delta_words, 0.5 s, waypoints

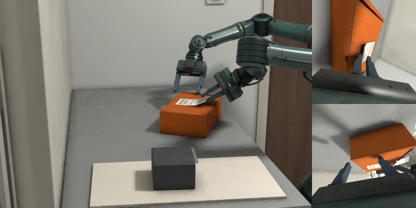R 116 503 1806, -23 74 -63, 94 0 -35, 80. L 176 492 1665, -78 56 28, -53 -83 19, 13. Base. Camera 600, 0 30 96, 100 1 0

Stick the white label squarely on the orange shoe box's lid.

R down 8 tipaway 1 ccw 1 close 1 L right 28 near 10 ccw 1 B500500500
